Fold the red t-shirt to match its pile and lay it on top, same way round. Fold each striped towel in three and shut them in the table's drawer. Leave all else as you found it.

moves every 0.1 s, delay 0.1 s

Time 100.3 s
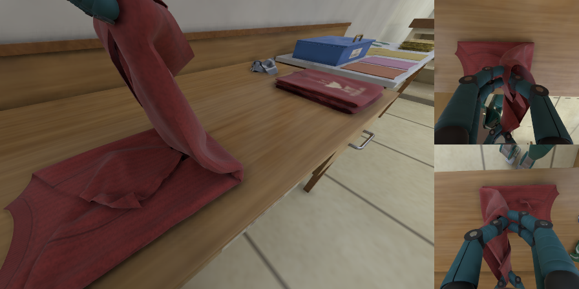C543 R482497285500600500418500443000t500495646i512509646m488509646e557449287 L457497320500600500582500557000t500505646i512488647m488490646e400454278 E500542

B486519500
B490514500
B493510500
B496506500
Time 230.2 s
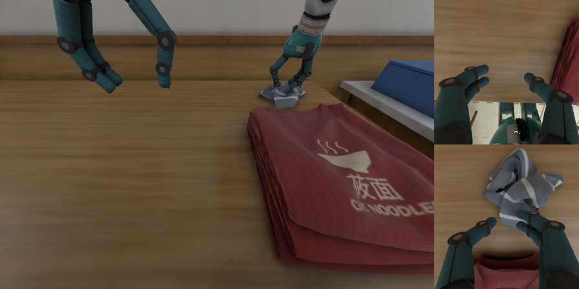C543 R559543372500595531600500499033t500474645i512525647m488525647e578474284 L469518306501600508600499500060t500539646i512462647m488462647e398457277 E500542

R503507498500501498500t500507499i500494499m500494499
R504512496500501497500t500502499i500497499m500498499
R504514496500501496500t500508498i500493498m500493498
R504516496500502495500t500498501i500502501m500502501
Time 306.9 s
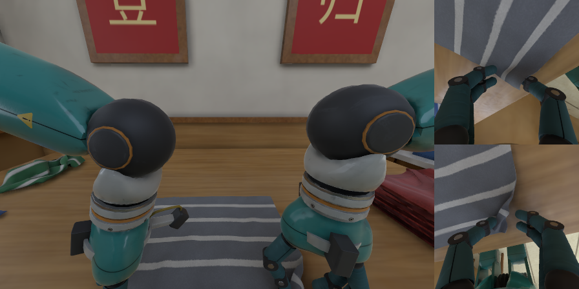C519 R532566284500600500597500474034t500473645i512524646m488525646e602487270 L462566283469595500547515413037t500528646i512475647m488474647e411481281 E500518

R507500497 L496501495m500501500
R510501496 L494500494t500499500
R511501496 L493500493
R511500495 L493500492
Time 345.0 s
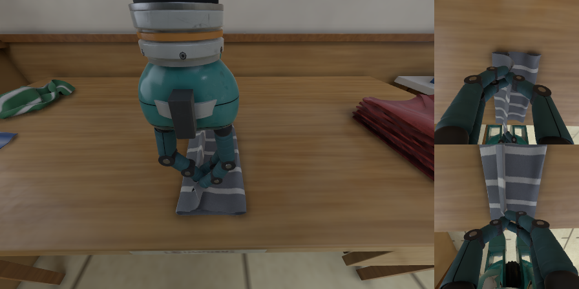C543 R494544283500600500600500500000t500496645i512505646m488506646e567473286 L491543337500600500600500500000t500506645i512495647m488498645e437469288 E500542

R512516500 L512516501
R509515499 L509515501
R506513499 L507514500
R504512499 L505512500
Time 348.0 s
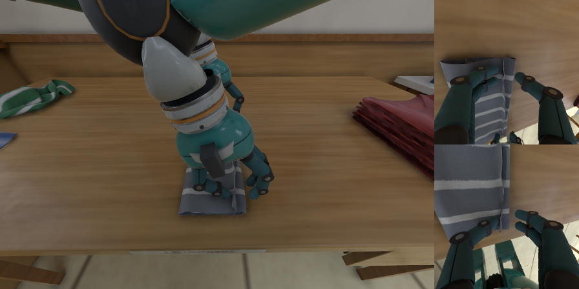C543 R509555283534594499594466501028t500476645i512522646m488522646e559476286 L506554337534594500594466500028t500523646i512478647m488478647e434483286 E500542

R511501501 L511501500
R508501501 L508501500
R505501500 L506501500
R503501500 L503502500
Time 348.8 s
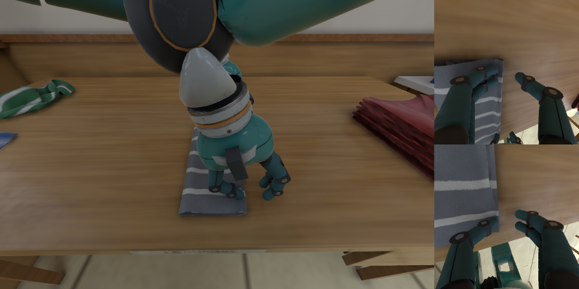C543 R514556283534594499594466501028t500477645i512522646m488522646e564476286 L512555337534594500594466500028t500523646i512478647m488478647e440484286 E500542

R501493500500500507500 L499493499500500506500
R502487500500500508500 L497487499500500508500
R503483500500500508500 L495484499500500508500
R502482500500500508500 L492482498500500508500
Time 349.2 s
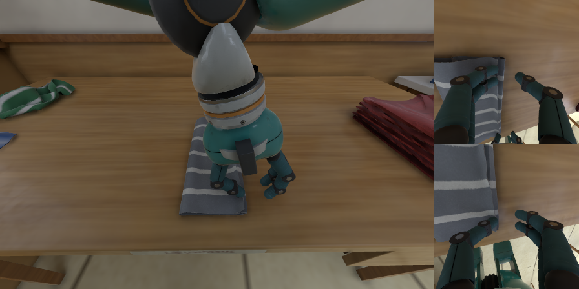C543 R515554283526596500596474501028t500477645i512522646m488522646e569474285 L511553337527596501596473500028t500523646i512478647m488478647e442480287 E500542

R504482500500500507500 L491482498500500508500
R507483501499500507500 L488483499499500508500
R511485501499500508500 L484485499499500508500
R516486502499500508500 L478487499500500508500
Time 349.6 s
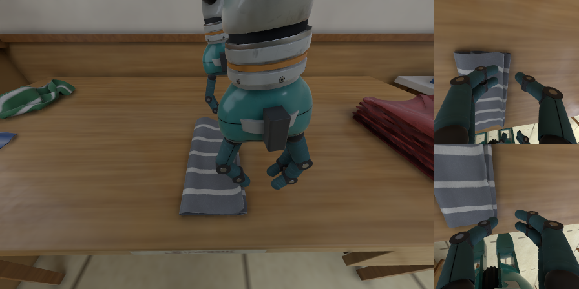C543 R516546283515599500599485501028t500477645i512522646m488522646e579470284 L507545336515599501599485500028t500523646i512478647m488478647e442473288 E500542

R521486503500500508500 L472487498500500508500
R526486503500500508500 L467486498500500508500
R527487503499500507500 L466487499500500507500
R518492502499500504500 L478492499499500504500
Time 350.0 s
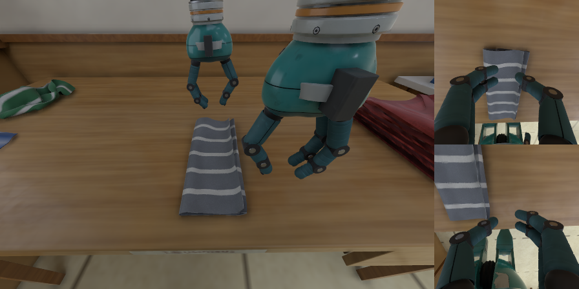C543 R525540284503600500600497501028t500477645i512522646m488522646e595466278 L495539336504600501600496500028t500523646i512478647m488478647e436468288 E500542

R506497501 L492498499499500502500
hold
hold
hold
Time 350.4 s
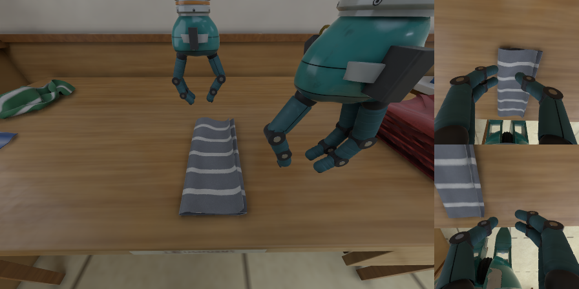C543 R529538284500600499600500501028t500477645i512522646m488522646e601464274 L489537336500600500600500501028t500523646i512478647m488478647e433466288 E500542

hold
L501500500
hold
hold
hold
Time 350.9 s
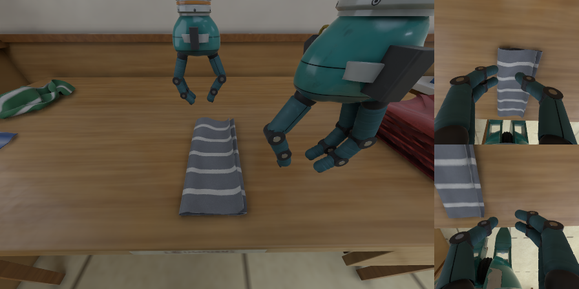C543 R529538284500600499600500501028t500477645i512522646m488522646e601464274 L489537336500600500600500501028t500523646i512478647m488478647e433466288 E500542

E492501
E468506
E435511
E406517
E392519
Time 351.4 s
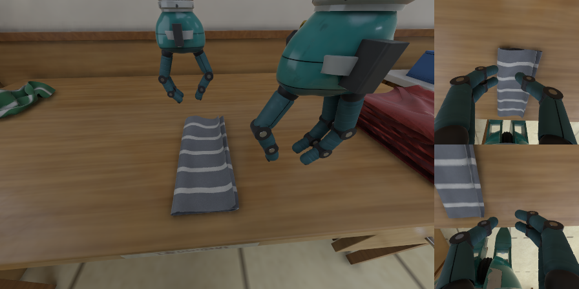C544 R523537288500600499599500512028t500477645i512522646m488522646e595464285 L477537334500600500599500512028t500523646i512478647m488478647e427465281 E494543

E399518
E425513
hold
hold
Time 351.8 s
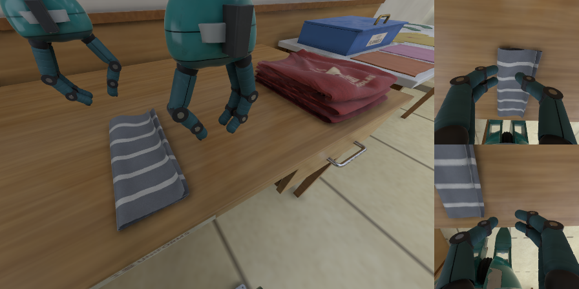C548 R496536293500600499586500552028t500477645i512522646m488522646e563462321 L436535317500600500586500551028t500523646i512478647m488478647e411464247 E469547

hold
hold
hold
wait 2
L496497492
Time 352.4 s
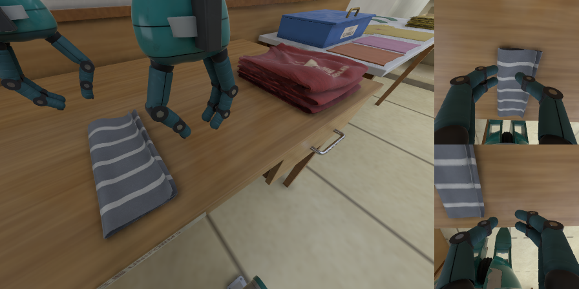C549 R492535293500600499582500557028t500477645i512522646m488522646e557462325 L430535313500600500582500557028t500523646i512478647m488478647e410463242 E466548

L492495484
L488493476
L486491471
L484489466
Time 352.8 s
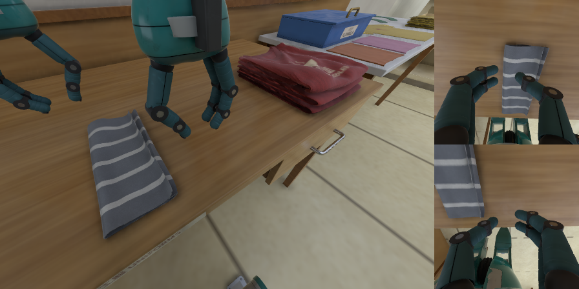C549 R492535293500600499582500557028t500477645i512522646m488522646e557462325 L427533307499600500582500557028t500523646i512478647m488478647e404461237 E466548

L482489462
L480488459
L479487457
L479487457e479485458
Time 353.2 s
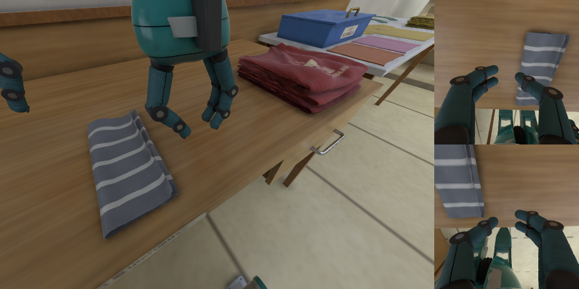C549 R492535293500600499582500557028t500477645i512522646m488522646e557462325 L419528291499600501582500557028t500523646i512478647m488478647e392457222 E466548

L479487457e483485457
L480487459e486487457
L482488461e489489458
L483491464499501499500e492491462
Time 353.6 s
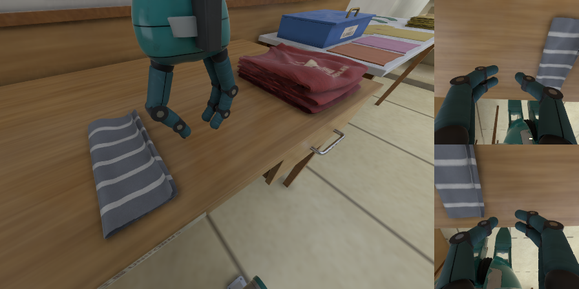C549 R492535293500600499582500557028t500477645i512522646m488522646e557462325 L410522273499600501582500557028t500523646i512478647m488478647e384451203 E466548

L485491469
L487492475
L490494480
L495497489
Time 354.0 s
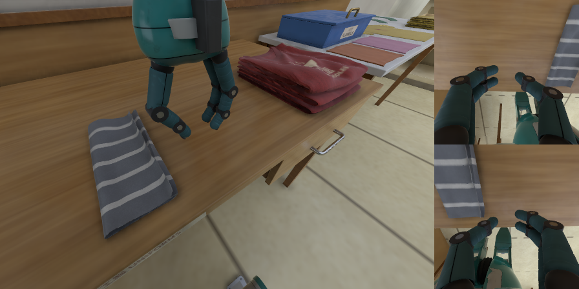C549 R492536293500600499582500557028t500477645i512522646m488522646e557462325 L403519259500600501583499556028t500523646i512478647m488478647e382447188 E466548

hold
L500500500
hold
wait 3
L499500500
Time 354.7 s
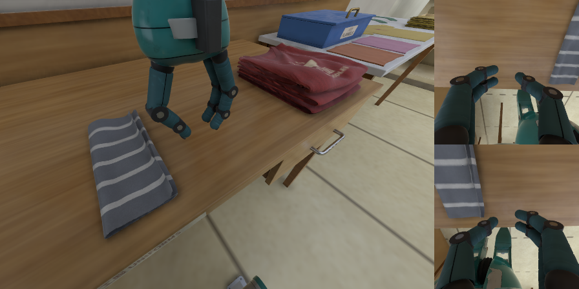C549 R492536293500600499582500557028t500477645i512522646m488522646e557462325 L402518256500600500583500556028t500523646i512478647m488478647e381447185 E466548

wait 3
B500499498
B498497490
B495495480
B492493469
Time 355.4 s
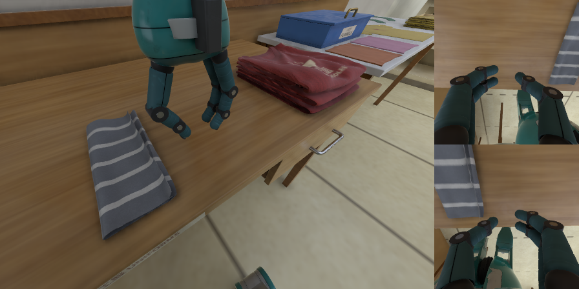C549 R492536293500600499582500557028t500477645i512522646m488522646e557462325 L402518256501600500583500556028t500523646i512478647m488478647e382447185 E466548

B490490459
B488488450
B486486442
B484484435
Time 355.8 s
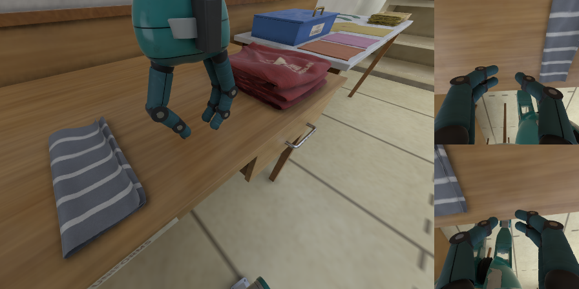C549 R492536293500600499582500557028t500477645i512522646m488522646e557462325 L402518256501600500583500556028t500523646i512478647m488478647e382447185 E466548

B482483429
B481482424
B481482421
B480482420
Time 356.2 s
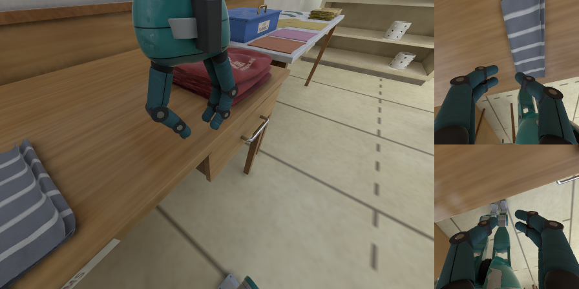C549 R492536293500600499582500557028t500477645i512522646m488522646e557462325 L402518256501600500583500556028t500523646i512478647m488478647e381447185 E466548

B480481419
B480481420
B481482423
L500500500 B482483428
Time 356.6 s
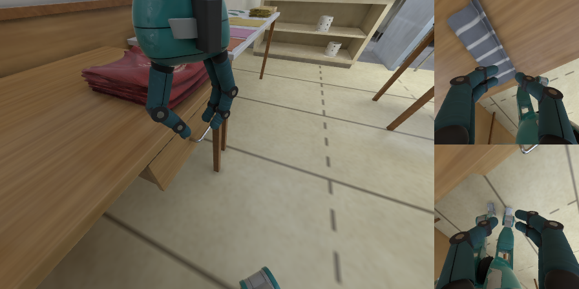C549 R492536293500600499582500557028t500477645i512522646m488522646e557462325 L402518256500600500583500556028t500523646i512478647m488478647e381447185 E466548

B484485435
B486486440
B488488448
B490490457
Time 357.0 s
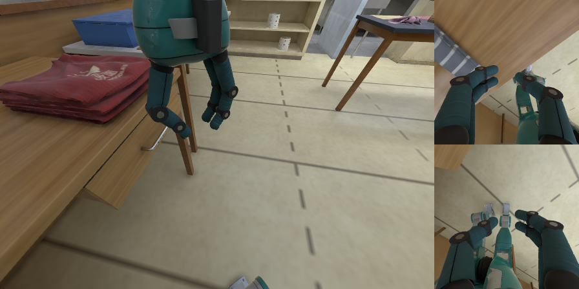C549 R492536293500600499582500557028t500477645i512522646m488522646e557462325 L402518256500600500583500556028t500523646i512478647m488478647e381447185 E466548

B492492467
B495494477
B497497488
hold
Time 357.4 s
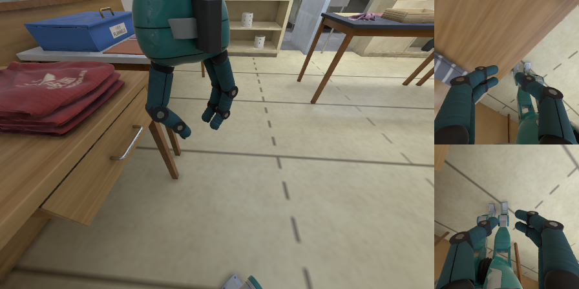C549 R492536293500600499582500557028t500477645i512522646m488522646e557462325 L402518256500600500583500556028t500523646i512478647m488478647e381447185 E466548

hold
hold
hold
hold
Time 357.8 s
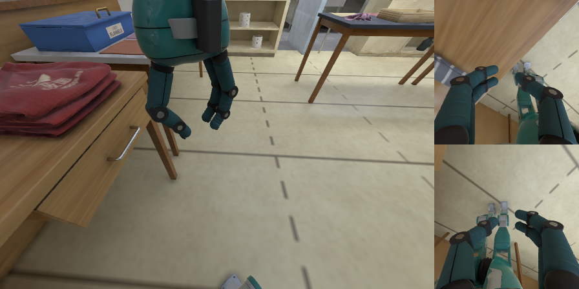C549 R492536293500600499582500557028t500477645i512522646m488522646e557462325 L402518256500600500583500556028t500523646i512478647m488478647e382447185 E466548

E509500
E533500
E564500
E590500
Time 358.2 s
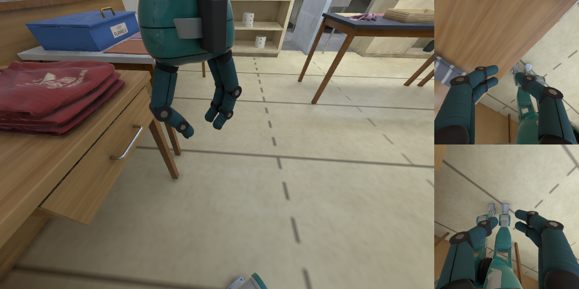C549 R494536293500600499584500554028t500477645i512522646m488522646e561462323 L403518260500600500585500553028t500523646i512478647m488478647e380447190 E468548

E598500
E585500
E554500
hold
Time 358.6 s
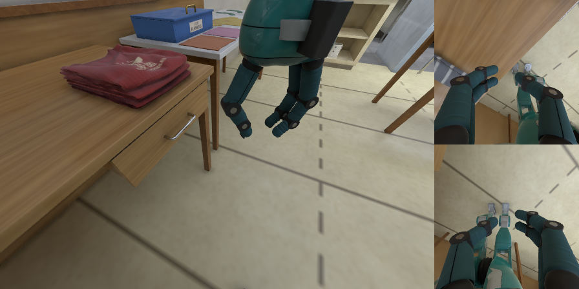C549 R519536290500600499598500519028t500477645i512522646m488522646e591462293 L421518293500600500598500518028t500523646i512478647m488478647e374447236 E490548

hold
hold
hold
hold
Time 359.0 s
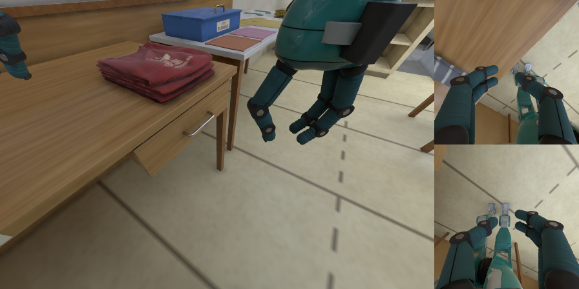C549 R524536288500600499600500510028t500477645i512522646m488522646e597462284 L427518300500600500600500508028t500523646i512478647m488478647e375447248 E495548

hold
R498502505501502503500t500495500i500506500m500506500
R495506511502504505500t500494500
R493510516502505507500t500495500
R491513517502505508500
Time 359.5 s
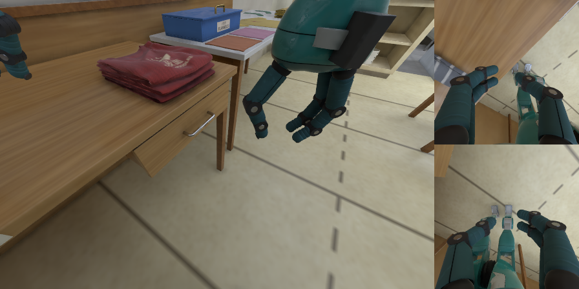C549 R523537291495600501600505506037t500472645i512527646m488527647e598463284 L427518300500600500600500508028t500523646i512478647m488478647e375447248 E495548

R490515521502507510500
R489516523502508511500
R488518525503508512500
R486520526504509513500
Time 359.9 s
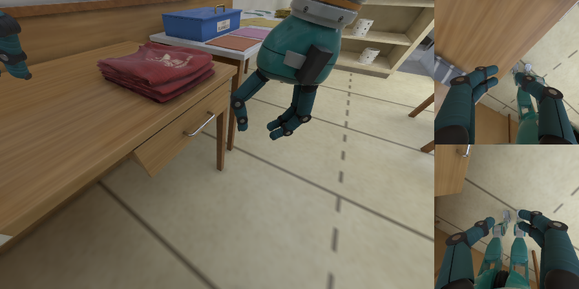C549 R518544301481598506598519496040t500471645i512528646m488528647e600469282 L427518300500600500600500508028t500523646i512478647m488478647e375447248 E495548

R486521528504510514500
R486521530503510515500
R485522531503510515500
R484523531504510515500e497524495
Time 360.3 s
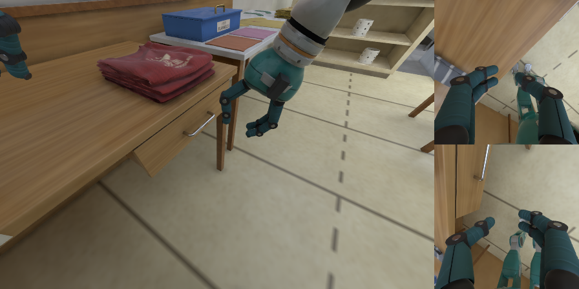C549 R513553314463592514591539484040t500471645i512528646m488528647e601479280 L427518300500600500600500508028t500523646i512478647m488478647e375447248 E495548

R484523531504511516500
R485522530504511515500
R485521529504510514500
R486520528504510514500
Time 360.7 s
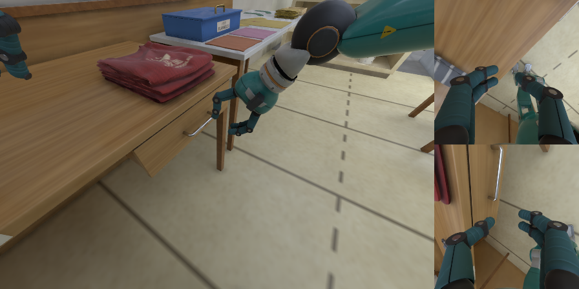C549 R506563327448581526577558474040t500471645i512528646m488528647e598490278 L427518300500600500600500508028t500523646i512478647m488478647e375447248 E495548

R487519527504509513500
R488518524503508512500
R488516522503508511500
R490514519503507509500
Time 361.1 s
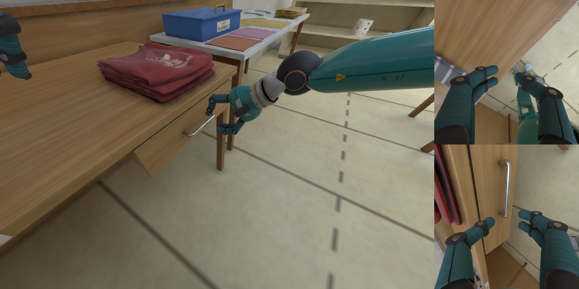C549 R501571338438569537562572468040t500471645i512528646m488528647e593501275 L427518300500600500600500508028t500523646i512478647m488478647e375447248 E495548

R492512516502506507500
R493509513501505506500
R496505508501503504500
R499502503
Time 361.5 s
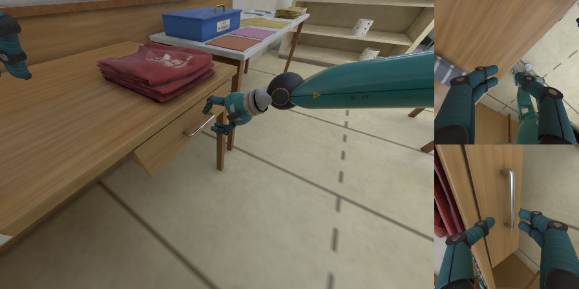C549 R498575345435562544552579466040t500471645i512528646m488528647e586507274 L427518300500600500600500508028t500523646i512478647m488478647e375447248 E495548

hold
hold
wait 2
R499502499
hold
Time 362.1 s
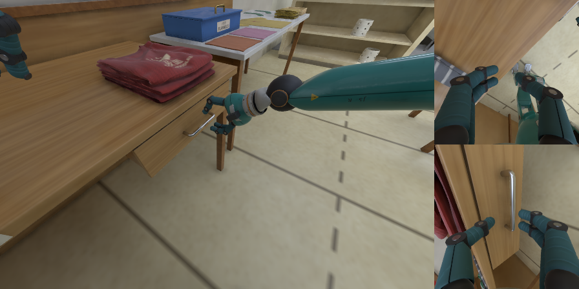C549 R498576345435561544551579466040t500471645i512528646m488528647e586508274 L427518300500600500600500508028t500523646i512478647m488478647e375447248 E495548

hold
hold
R499504501t500505500i500495500m500495500
R499508503500499500500
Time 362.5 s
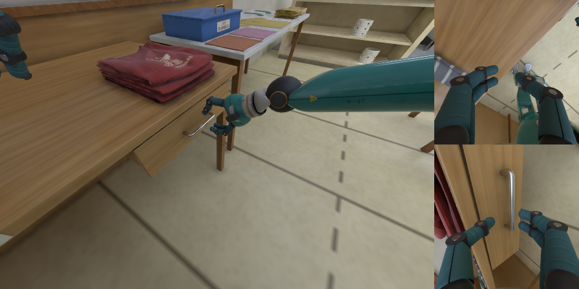C549 R498576345435561544551579466040t500471645i512528646m488528647e585508274 L427518300500600500600500508028t500523646i512478647m488478647e375447248 E495548

R497510504t500502500i500499500m500499500
R496511506t500506498i500495499m500495499e487497506
R494513506t500501500i500500501m500499500
R494512508t500507498i500495499m500494499
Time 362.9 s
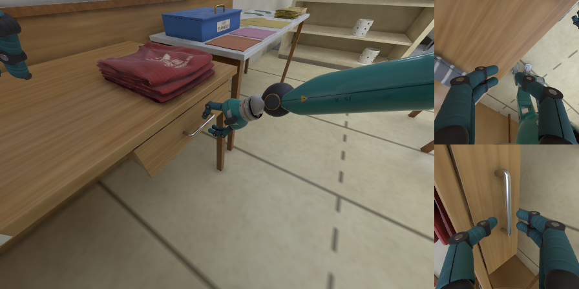C549 R497581347434561544551579467030t500477645i512523646m488524646e581507276 L427518300500600500600500508028t500523646i512478647m488478647e375447248 E495548

R492513507t500511497i500491498m500491498
R491511508t500498501i500501500m500501500
R489510507i500503501m500503501
R490508507
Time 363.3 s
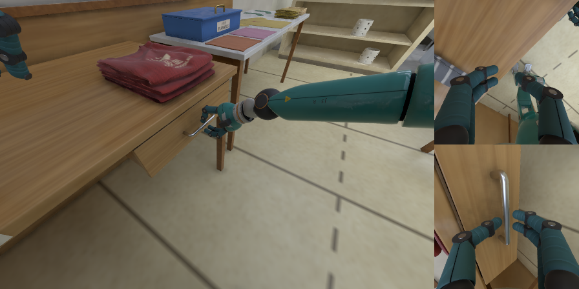C549 R493586350434561543551579466020t500482644i512519646m488519645e573513274 L427518300500600500600500508028t500523646i512478647m488478647e375447248 E495548

R492507505
R494505504
R496503503
hold
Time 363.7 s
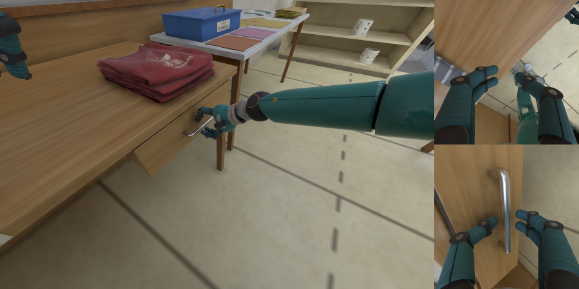C549 R490589351434562543552579466029t500477645i512523647m488522647e565516273 L427518300500600500600500508028t500523646i512478647m488478647e375447248 E495548

hold
Rt500503501i500496500m500496500
Rt500504500i500495500m500495500
Rt500504500i500495500
Rt500505500i500495500m500495500
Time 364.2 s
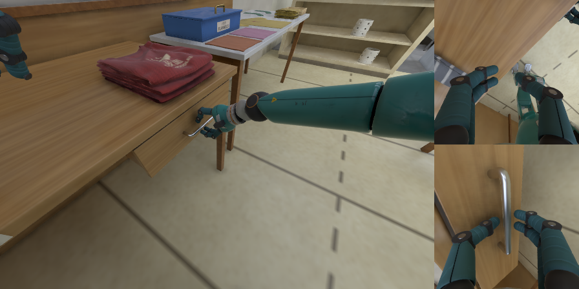C549 R490589352434562543551579466022t500480645i512520647m488519647e564516273 L427518300500600500600500508028t500523646i512478647m488478647e375447248 E495548

Rt500505500i500495500m500495500
Rt500504500i500495500m500495500
Rt500505500i500495500m500495500
Rt500505500i500495500m500495500
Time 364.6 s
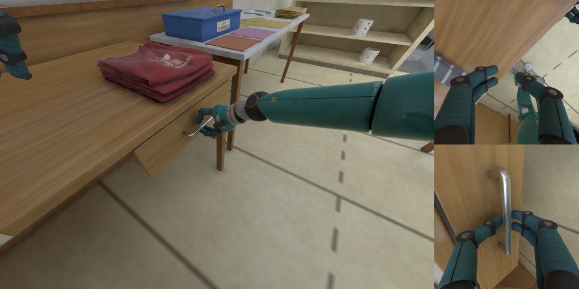C549 R490589352434562543552579466012t500485645i512514647m488514647e564516273 L427518300500600500600500508028t500523646i512478647m488478647e375447248 E495548

Ri500495500m500495500
Rt500505500i500495500m500495500
Rt500505500i500495500m500495500
Ri500495500m500495500
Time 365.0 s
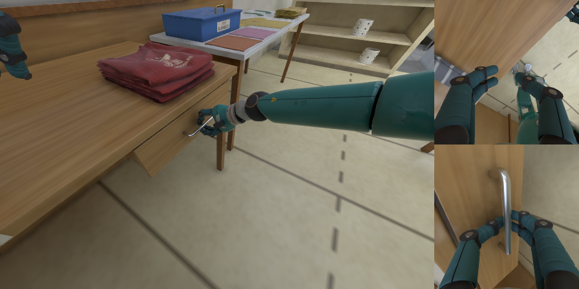C549 R490589352434562543552579466001t500491645i512509647m488508647e564516273 L427518300500600500600500508028t500523646i512478647m488478647e375447248 E495548

Rt500503499i500497499m500497499
Rt500510495i500492496m500492496
Rt500519489i500486492m500486492
Rt500524485i500482490m500482490
